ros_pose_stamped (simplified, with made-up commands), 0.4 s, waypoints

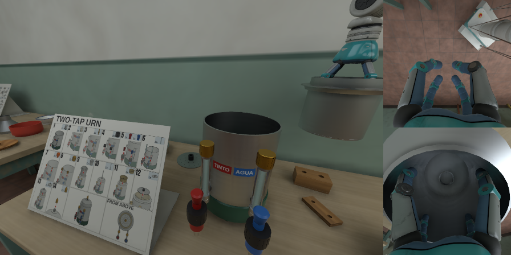R 305 -656 343, 0 0 -100, -82 57 0, 126, tips 0 -74 121, 72 0 124, 0 68 124, -70 0 123. L 354 353 332, 0 -1 -100, -10 -100 1, 30, tips 0 22 123, 22 0 123, 0 -22 123, -22 0 123. Base. Camera 156 -48 392, 80 -48 -36, -51 -86 0
right_pose: {position: {x: 0.3046, y: -0.6564, z: 0.3426}, orientation: {x: -0.464, y: 0.886, z: 0.002, w: 0.001}}
right_gripper: {position: 0.1261}
right_thumb: {thumb_x: 0.0000, thumb_y: -0.0735, thumb_z: 0.1215}
right_index: {index_x: 0.0718, index_y: 0.0000, index_z: 0.1236}
right_middle: {middle_x: 0.0000, middle_y: 0.0681, middle_z: 0.1236}
right_ring: {ring_x: -0.0697, ring_y: 0.0000, ring_z: 0.1231}
left_pose: {position: {x: 0.3541, y: 0.3526, z: 0.3321}, orientation: {x: 0.999, y: -0.049, z: -0.002, w: 0.003}}
left_gripper: {position: 0.0300}
left_thumb: {thumb_x: 0.0000, thumb_y: 0.0217, thumb_z: 0.1232}
left_index: {index_x: 0.0216, index_y: 0.0000, index_z: 0.1231}
left_middle: {middle_x: 0.0000, middle_y: -0.0217, middle_z: 0.1227}
left_ring: {ring_x: -0.0218, ring_y: 0.0000, ring_z: 0.1227}
base: {forward: 0.0000, left: 0.0000, turn_left: 0.000}

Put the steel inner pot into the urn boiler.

right_pose: {position: {x: 0.3491, y: -0.5836, z: 0.3973}, orientation: {x: -0.470, y: 0.883, z: 0.004, w: 0.003}}
right_gripper: {position: 0.1257}
right_thumb: {thumb_x: 0.0000, thumb_y: -0.0985, thumb_z: 0.1056}
right_index: {index_x: 0.0888, index_y: 0.0000, index_z: 0.1143}
right_middle: {middle_x: 0.0000, middle_y: 0.0857, middle_z: 0.1147}
right_ring: {ring_x: -0.0869, ring_y: 0.0000, ring_z: 0.1147}
left_pose: {position: {x: 0.3537, y: 0.3532, z: 0.3320}, orientation: {x: 0.999, y: -0.049, z: -0.002, w: 0.003}}
left_gripper: {position: 0.0304}
left_thumb: {thumb_x: 0.0000, thumb_y: 0.0222, thumb_z: 0.1227}
left_index: {index_x: 0.0217, index_y: 0.0000, index_z: 0.1231}
left_ring: {ring_x: -0.0217, ring_y: 0.0000, ring_z: 0.1228}
base: {forward: 0.0003, left: 0.0000, turn_left: 0.000}
